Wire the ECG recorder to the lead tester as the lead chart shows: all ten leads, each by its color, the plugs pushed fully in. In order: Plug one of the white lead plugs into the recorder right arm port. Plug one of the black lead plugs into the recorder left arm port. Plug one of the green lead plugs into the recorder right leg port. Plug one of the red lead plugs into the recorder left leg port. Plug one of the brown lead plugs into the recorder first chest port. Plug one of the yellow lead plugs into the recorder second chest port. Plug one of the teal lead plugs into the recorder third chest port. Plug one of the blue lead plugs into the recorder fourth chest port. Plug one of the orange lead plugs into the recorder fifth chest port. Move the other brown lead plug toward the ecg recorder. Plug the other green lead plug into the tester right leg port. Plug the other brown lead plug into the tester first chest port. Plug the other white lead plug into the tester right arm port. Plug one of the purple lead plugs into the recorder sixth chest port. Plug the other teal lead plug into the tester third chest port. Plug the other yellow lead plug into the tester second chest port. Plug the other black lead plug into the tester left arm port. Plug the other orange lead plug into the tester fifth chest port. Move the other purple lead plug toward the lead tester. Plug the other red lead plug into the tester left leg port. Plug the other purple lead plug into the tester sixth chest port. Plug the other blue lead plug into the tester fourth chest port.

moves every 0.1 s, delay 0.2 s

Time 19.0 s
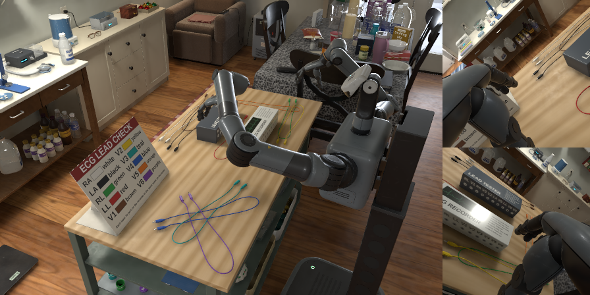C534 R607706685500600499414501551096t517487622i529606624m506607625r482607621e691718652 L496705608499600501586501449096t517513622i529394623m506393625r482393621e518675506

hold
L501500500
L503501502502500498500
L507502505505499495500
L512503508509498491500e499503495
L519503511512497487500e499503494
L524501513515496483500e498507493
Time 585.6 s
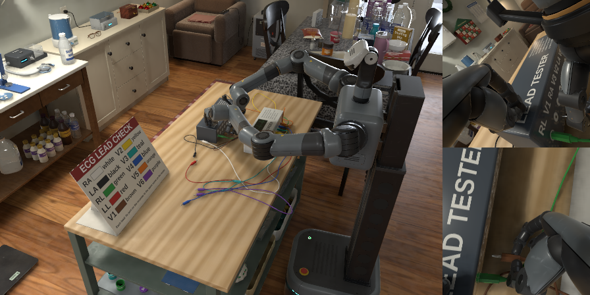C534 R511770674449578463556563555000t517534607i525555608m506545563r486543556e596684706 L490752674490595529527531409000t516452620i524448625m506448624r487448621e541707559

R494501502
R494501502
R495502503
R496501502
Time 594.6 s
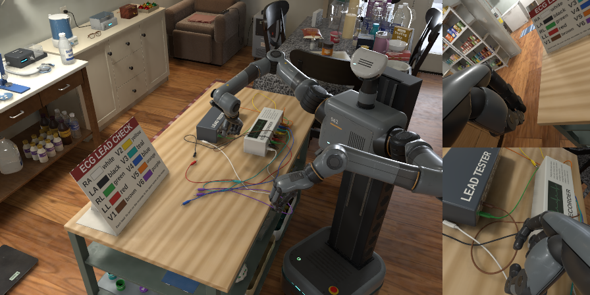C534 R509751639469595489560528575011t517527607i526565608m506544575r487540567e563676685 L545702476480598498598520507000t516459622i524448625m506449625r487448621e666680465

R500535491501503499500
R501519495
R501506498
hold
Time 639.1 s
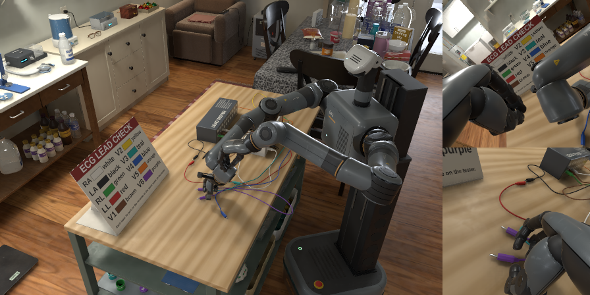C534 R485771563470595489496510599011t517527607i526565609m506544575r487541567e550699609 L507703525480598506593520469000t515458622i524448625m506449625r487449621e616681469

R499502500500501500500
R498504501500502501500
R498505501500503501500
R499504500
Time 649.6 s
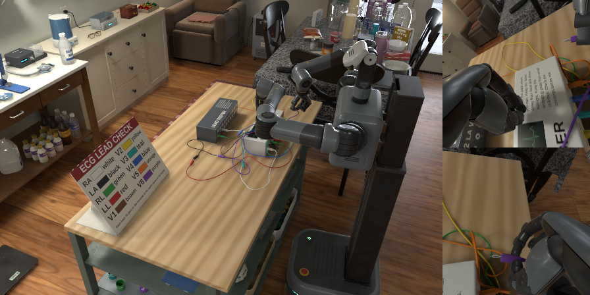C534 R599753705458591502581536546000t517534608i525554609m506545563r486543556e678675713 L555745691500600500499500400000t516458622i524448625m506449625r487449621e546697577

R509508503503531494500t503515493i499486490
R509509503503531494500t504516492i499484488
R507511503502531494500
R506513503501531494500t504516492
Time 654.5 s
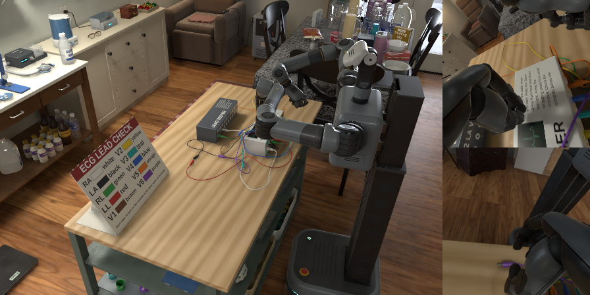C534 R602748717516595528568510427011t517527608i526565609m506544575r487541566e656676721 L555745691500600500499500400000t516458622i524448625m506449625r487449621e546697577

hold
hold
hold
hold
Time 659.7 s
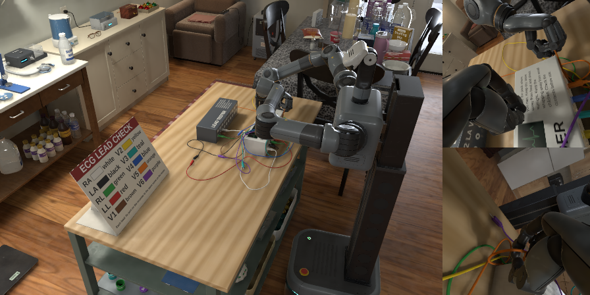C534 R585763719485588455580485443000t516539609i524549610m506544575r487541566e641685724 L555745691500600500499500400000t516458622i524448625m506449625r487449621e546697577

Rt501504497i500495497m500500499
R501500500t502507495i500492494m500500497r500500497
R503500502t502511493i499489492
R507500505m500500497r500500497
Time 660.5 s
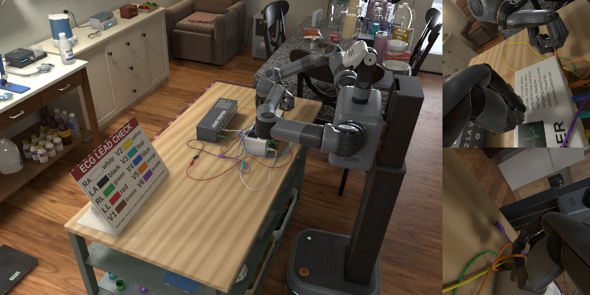C534 R589763722484588455580485443000t515542607i524549609m506544570r487541562e643685724 L555745691500600500499500400000t516458622i524448625m506449625r487449621e546697577

R522505512m500500497
R522508511m500500497r500501497
R523509510m500500497
R521509509
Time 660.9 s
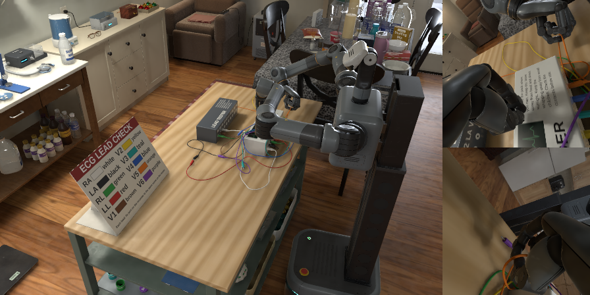C534 R597764726484588455580485443000t515542607i524549609m506544567r487541559e648684724 L555745691500600500499500400000t516458622i524448625m506449625r487449621e546697577

R517509507m500501498r500501499
R512508506
R508508504
R505506502
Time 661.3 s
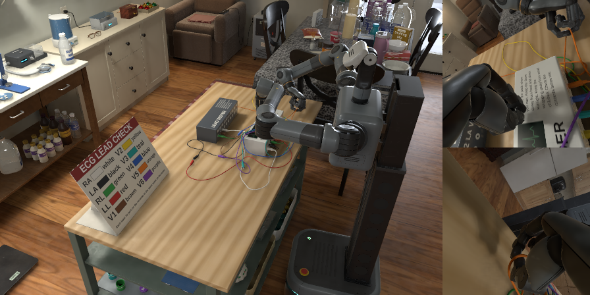C534 R606769731484588455580485443000t515542607i524549609m506545564r487542557e651684724 L555745691500600500499500400000t516458622i524448625m506449625r487449621e546697577

R502503500
hold
hold
Lt500499499
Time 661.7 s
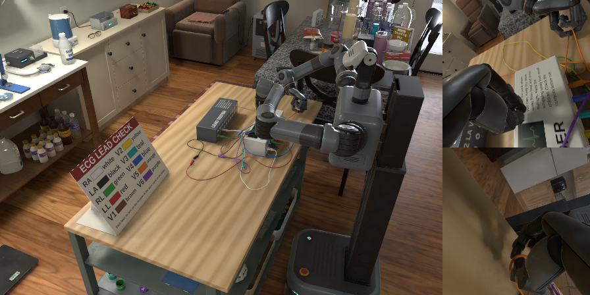C534 R608771732484588455580485443000t515542607i524549609m506545563r486542556e651685724 L555745691500600500499500400000t516458622i524448625m506449625r487449621e546697577

hold
hold
hold
hold
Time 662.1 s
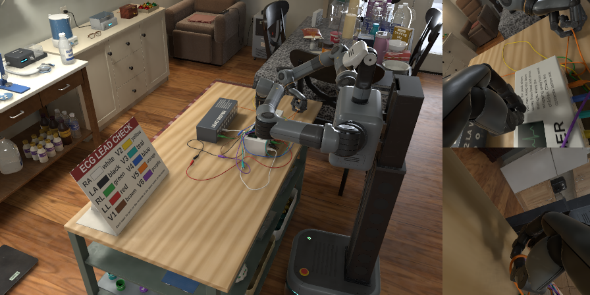C534 R608771731484588455580485443000t515542607i524549609m506545563r486542556e651685724 L555745691500600500499500400000t515459622i524448625m506449625r487449621e546697577

Lt501498500
hold
hold
hold
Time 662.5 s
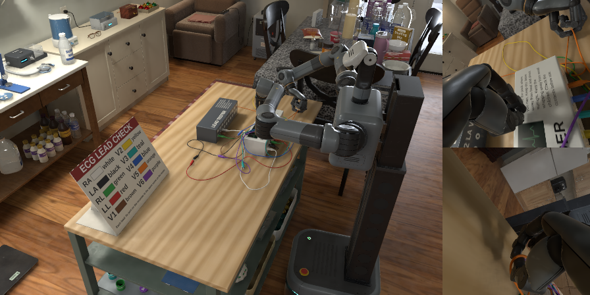C534 R608771731484588455580485443000t515542607i524549609m506545563r486542556e651685724 L555745691500600500499500400000t515459622i524448625m506449625r487449621e546697577

hold
hold
hold
hold
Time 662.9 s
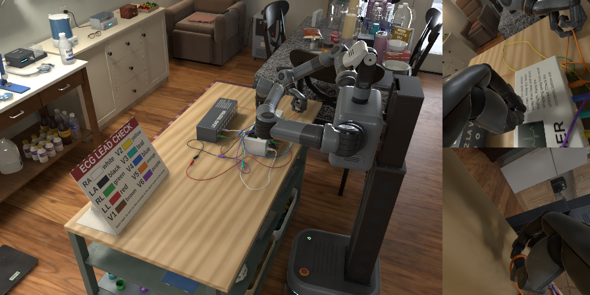C534 R608771731484588455580485443000t515542607i524549609m506545563r486542556e651685724 L555745691500600500499500400000t516459622i524448625m506449625r487449621e546697577

hold
R501503502
R501506504t503504498i500497496m500500502r500500501
R500506505t502491501i501512500m500499507r500499505
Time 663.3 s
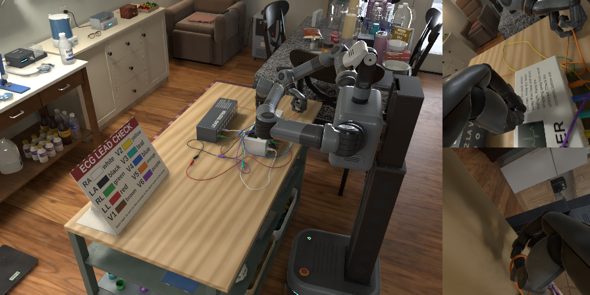C534 R608771731484588455580485443000t515542607i524549609m506545563r486542556e651685724 L555745691500600500499500400000t516459622i524448625m506449625r487449621e546697577

R499504505t500479501i502524501m500500508r500498508
R498502503t500477501i502521501m500500506r500500507
Rt501479500i501516500m500500506r500499505
R499500501t502485499r500499503
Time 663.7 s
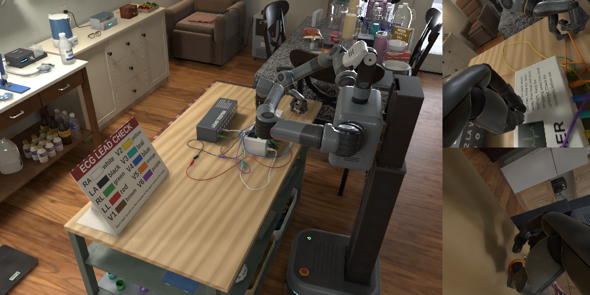C534 R608774734484588455580485443009t516529608i526565609m506544570r487541563e650686724 L555745691500600500499500400000t516459622i524448625m506449625r487449621e546697577

R498500501t502490498r500499502
R498500501t502495498
hold
R499500501t501499497
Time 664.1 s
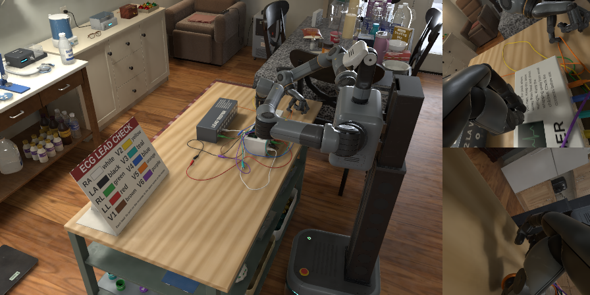C534 R607774734484588455581485443031t517512609i527575609m506544575r487540567e649687724 L555745691500600500499500400000t516459622i524448625m506449625r487449621e546697577

R498499501t501500497
Rt500500497
R499499501t500500497
R499493501
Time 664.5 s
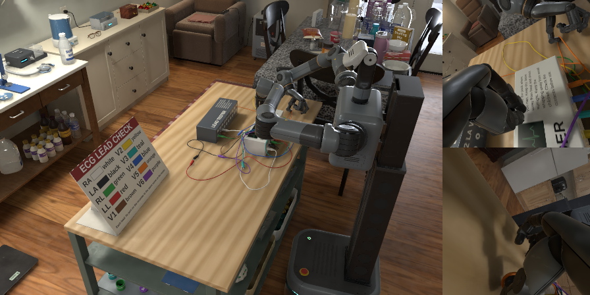C534 R607773734484588455581485443029t518514608i527576609m506544575r487540567e648687724 L555745691500600500499500400000t516459622i524448625m506449625r487449621e546697577

R499485500
R499478498t499498498
R498475496t499498498
R499483497
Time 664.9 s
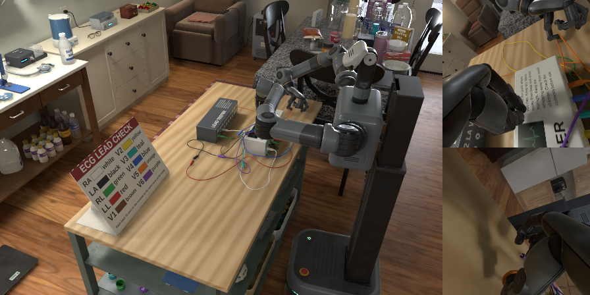C534 R606770735485588455581485443027t518516607i527576609m506544575r487540567e649686724 L555746691500600500499500400000t516459622i524448625m506449625r487449621e546697577

hold
hold
hold
R498503499506501507500
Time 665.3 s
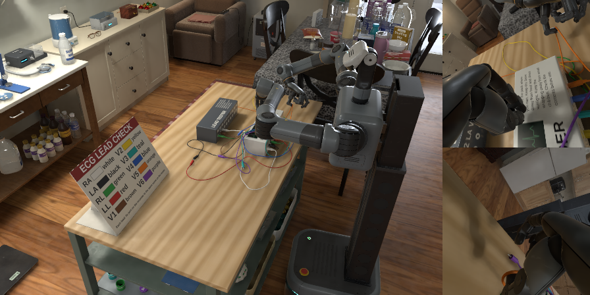C534 R606763733484588455581485443027t517517607i527576609m506544575r487540567e652683724 L555745691500600500499500400000t516459622i524448625m506449625r487449621e546697577

R497506498513503513500
R496506498516503515500
R495506499516503516500t500498499
R493507500515503516500t500499499
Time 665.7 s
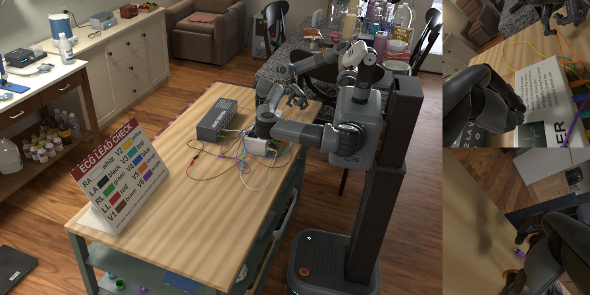C534 R604766733473590467580502440027t517517607i527576609m506544575r487540567e657681722 L555746691500600500499500400000t516459622i524448625m506449625r487449621e546697577

R492507501515503515500t500499500
R491504501515503515500t500500501
R490501501514503515500e523496489
R490495502509501510500
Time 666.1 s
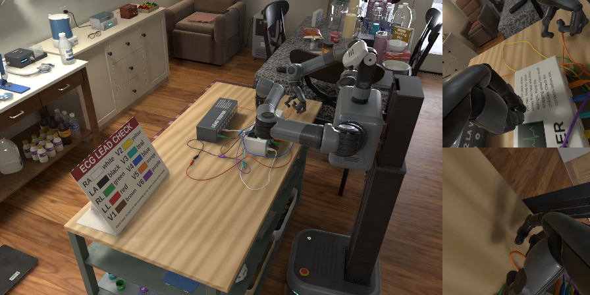C534 R600769734451586489573534441027t517516607i527576609m506544575r487540567e669676718 L555746691500600500499500400000t516459622i524448625m506449625r487449621e546697577

R491490502
R494486502t500500499
R495484502
R497489501
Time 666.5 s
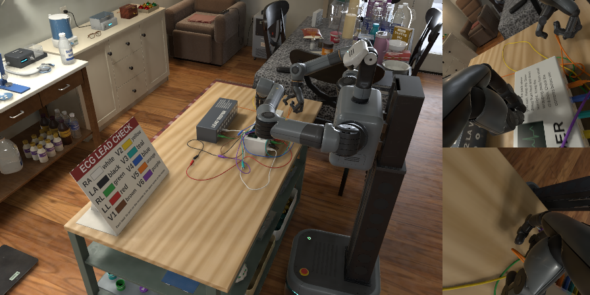C534 R596766735441581499567549444027t517516608i527576609m506544575r487540567e675675715 L555745691500600500499500400000t516459622i524448625m506449625r487449621e546696577

R499495500
R500499500
hold
hold
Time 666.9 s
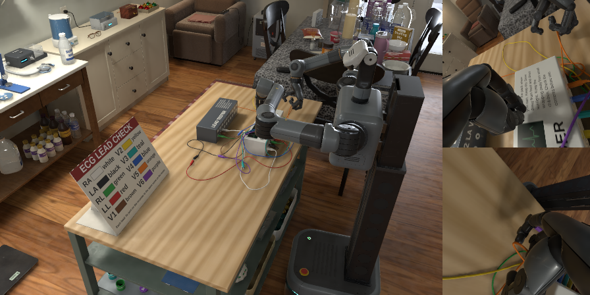C534 R595762736441581499567549444027t517517607i527576609m506544575r487540567e675675715 L555745691500600500499500400000t516459622i524448625m506449625r487449621e546696577

hold
hold
R501500499
hold
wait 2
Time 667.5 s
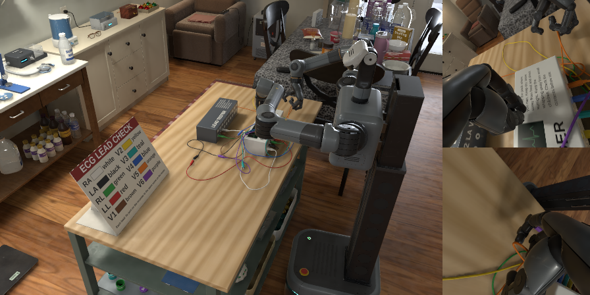C534 R595762736441581499567548444027t517517607i527576609m506544575r487540567e675675714 L555745691500600500499500400000t516459622i524448625m506449625r487449621e546696577

R504486499500501499500t500505500i500495500
R508474497501502498500t500510500i499490500
R511470489504504492500t500502500i500498500m500500499
R513474479506507486500i500499500m500499500
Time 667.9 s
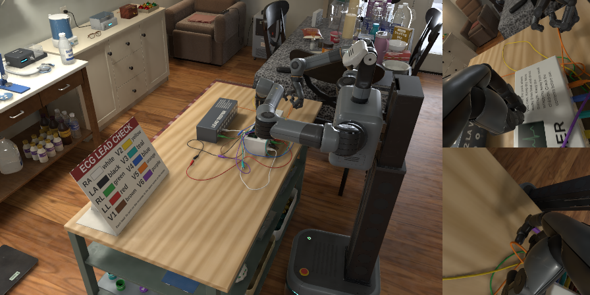C534 R596758736442581500567548443023t517519607i526573609m506544575r487540567e676674714 L555746691500600500499500400000t516459622i524448625m506449625r487449621e546696577

R511488472508509481500t500500501i500497500
R509503469508510479500t500502500
R506514468507510478500t500504500
R505520469507510477500t500505500m500501500
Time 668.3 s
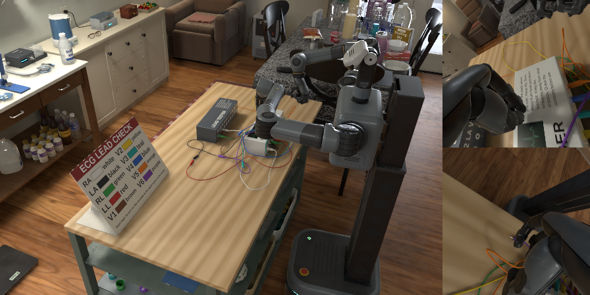C534 R602750728458590511570540441019t517521608i526569609m506543575r487540567e680672711 L555745691500600500499500400000t516459622i524448625m506449625r487449621e546696577

R503527471506510476500t500503499i500497499m500501499r500500499
R502533475505511476500t499500500i500499500m500501500r500500501
R501535483503509481500t500499500i500499500r500500501
R501531491502506487500t501503499i500497499m500500499r500500499
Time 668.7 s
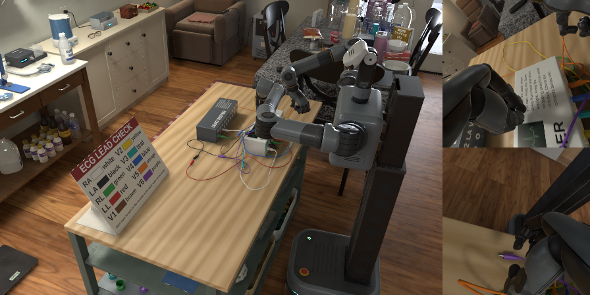C534 R606761714498596526571520432012t517526607i526565608m506544574r487540566e666675718 L555745691500600500499500400000t516459622i524448625m506449625r487449621e546696577

R501518496501503494500t500501500i500500501m500499500r500500499
R501505499t500501500i500502500
Ri500503501m500500501
hold
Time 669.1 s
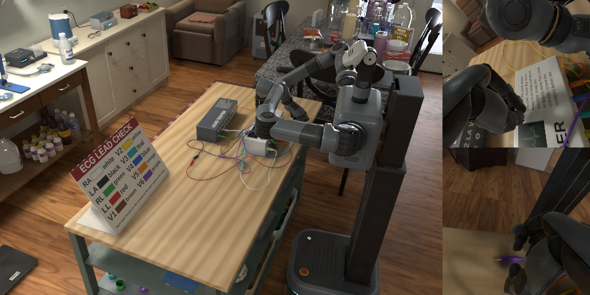C534 R606771711516594529568510427010t518527607i525563609m506544574r487540566e651682723 L555746691500600500499500400000t516459622i524448625m506449625r487449621e546696577

hold
R501501499500496500500
R502503497500492500500
R503503496499490500500
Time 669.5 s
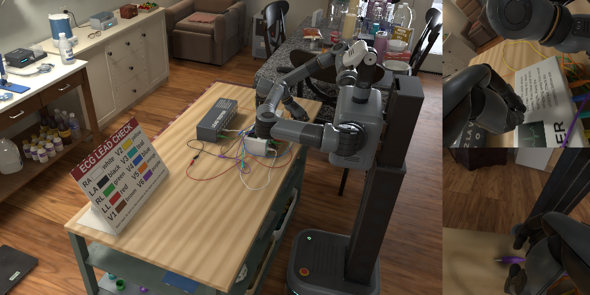C534 R607771711516595529569510428011t517527607i526566609m506544575r487540566e652682723 L555745691500600500499500400000t516459622i524448625m506449625r487449621e546696577

R503503496499490500500
R502502498500494500500
hold
hold
